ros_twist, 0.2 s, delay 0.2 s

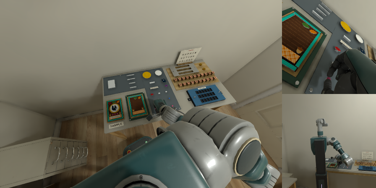R 273 -241 23, 5 -2 -100, 97 -26 5, 0, tips 18 34 107, 19 55 109, 7 44 68, -10 41 61, -21 40 55. Base. Head -28 60. Camera 107 -36 667, 44 -23 -87, -46 -89 0

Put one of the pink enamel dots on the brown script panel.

twist: {linear: {x: 0.097, y: 0.189, z: 0.000}, angular: {x: 0.01, y: 0.06, z: 0.00}}
gripper: {position: 0.000}
thumb: {thumb_x: 0.000, thumb_y: 0.000, thumb_z: 0.000}
index: {index_x: 0.000, index_y: 0.000, index_z: 0.000}
middle: {middle_x: 0.000, middle_y: 0.000, middle_z: 0.000}
ring: {ring_x: 0.000, ring_y: 0.000, ring_z: 0.000}
little: {little_x: 0.000, little_y: 0.000, little_z: 0.000}
cmd_vel: {linear: {x: 0.000, y: 0.000}, angular: {z: 0.00}}
head: {pan: 0.00, tilt: 0.00}
